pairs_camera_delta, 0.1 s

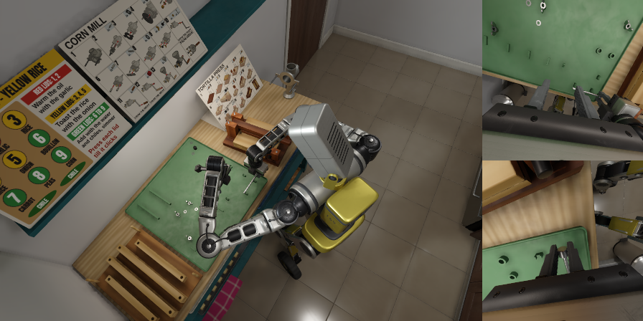R 80 70 1364, 10 48 87, 82 45 -35, 19. L -84 110 1186, 6 46 88, 46 -80 39, 48. Base. Camera 1279, -9 -49 -87

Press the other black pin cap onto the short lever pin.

R: position x=-5 y=-26 z=-44 rotation rx=+0.0 ry=+0.1 rz=-0.1 grip=-19 | L: position x=-24 y=-26 z=+38 rotation rx=+3.0 ry=-3.3 rz=+3.3 | base forward=+0 left=+0 turn_left=+0.0
